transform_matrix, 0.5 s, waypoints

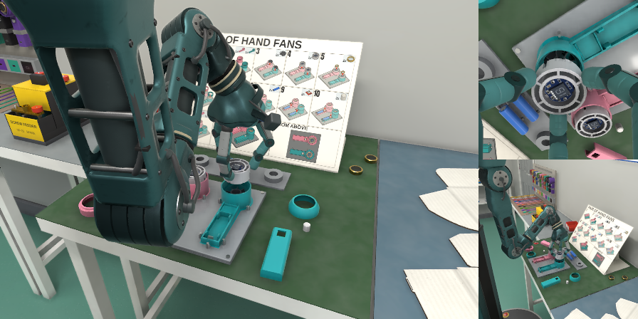R 337 120 96, 0 1 -100, -82 58 0, 47, tips 0 -31 152, 28 16 152, -27 15 152. Base. Camera -22 -266 422, 59 62 -51, 72 -69 0
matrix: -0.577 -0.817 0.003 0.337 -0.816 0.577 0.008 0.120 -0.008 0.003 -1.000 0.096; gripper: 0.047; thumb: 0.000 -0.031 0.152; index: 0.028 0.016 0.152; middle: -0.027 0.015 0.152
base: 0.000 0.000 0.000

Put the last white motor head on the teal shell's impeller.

matrix: -0.572 -0.820 -0.004 0.336 -0.820 0.572 -0.024 0.122 0.022 -0.010 -1.000 0.084; gripper: 0.031; thumb: 0.000 -0.012 0.145; index: 0.006 0.003 0.142; middle: -0.004 0.002 0.141
